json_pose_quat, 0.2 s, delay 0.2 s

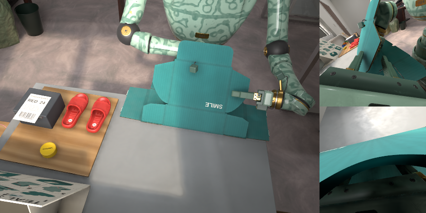R 478 -10 818, 76 -2 -65, -2 -100 0, 110. L 456 135 896, -20 -96 -18, -72 27 -64, 52. Base. Camera 1115 -77 1557, -64 -6 -77, -14 99 4
{"right": {"position": [0.478, -0.010, 0.818], "rotation": [0.004, 0.908, -0.010, 0.420], "gripper": 0.110}, "left": {"position": [0.456, 0.135, 0.896], "rotation": [0.323, 0.248, -0.727, 0.553], "gripper": 0.052}, "base": [0.000, 0.000, 0.000]}

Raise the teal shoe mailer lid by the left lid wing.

{"right": {"position": [0.477, -0.011, 0.807], "rotation": [0.005, 0.914, -0.010, 0.407]}, "left": {"position": [0.466, 0.135, 0.903], "rotation": [0.347, 0.281, -0.709, 0.545], "gripper": 0.057}}
